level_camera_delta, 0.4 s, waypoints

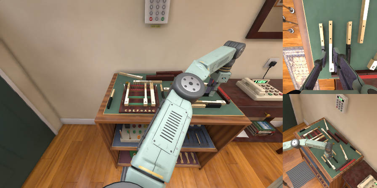R 413 407 510, -1 100 -1, 8 1 100, 20. Base. Camera 519, 0 64 77, 100 0 0

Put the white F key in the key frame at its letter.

R506567502501499499500
